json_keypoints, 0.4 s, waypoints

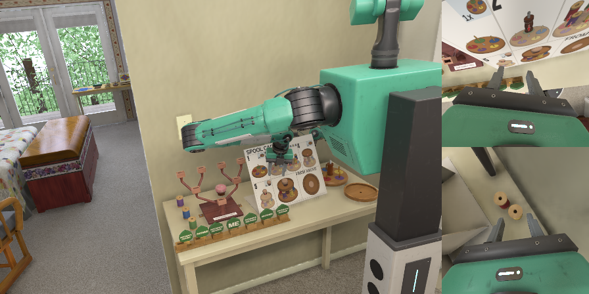R 662 16 73, 17 55 -82, 96 -29 1, 50. L 397 220 186, 23 6 -97, -25 -96 -12, 50. Base. Camera -795 675 849, 91 -16 -38, -21 -97 -9
{"right": {"points": [640.7, -50.2, 171.6, 628.1, 25.7, 73.1, 695.2, 5.3, 73.8]}, "left": {"points": [369.1, 212.8, 302.6, 387.9, 186.0, 181.9, 405.6, 253.6, 190.2]}, "base": [0.0, 0.0, 0.000]}

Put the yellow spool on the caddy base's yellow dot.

{"right": {"points": [640.4, -48.3, 169.8, 628.0, 27.9, 71.5, 695.1, 7.3, 72.2]}, "left": {"points": [360.5, 352.7, 273.3, 401.3, 337.3, 156.1, 387.8, 406.0, 163.5]}, "base": [0.1, 0.0, 0.000]}
